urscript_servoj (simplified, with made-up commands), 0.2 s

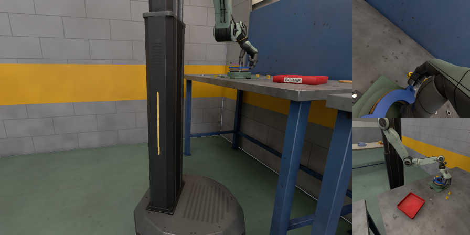R joints -78 26 82 -24 -84 45, 277 607 941, -6 -4 -100, 86 51 -7, 54, tips 19 20 149, 31 92 150, 8 92 150, -13 49 80. Torso joints 746. Base. Camera 151 -890 942, -24 94 -26, 97 25 1
servoj([-1.3585, 0.4520, 1.4253, -0.4138, -1.4719, 0.7786])
rq_move(136)
set_thumb([0.019, 0.020, 0.149])
set_index([0.031, 0.092, 0.150])
set_middle([0.008, 0.092, 0.150])
set_ring([-0.013, 0.049, 0.080])
set_torso([0.746])
set_base([0.000, 0.000, 0.0000])

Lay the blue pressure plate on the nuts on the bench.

servoj([-1.3586, 0.4484, 1.4202, -0.4142, -1.4618, 0.7827])
set_thumb([0.020, 0.020, 0.149])
set_index([0.031, 0.093, 0.150])
set_ring([-0.013, 0.049, 0.079])
set_base([0.000, 0.000, -0.0002])
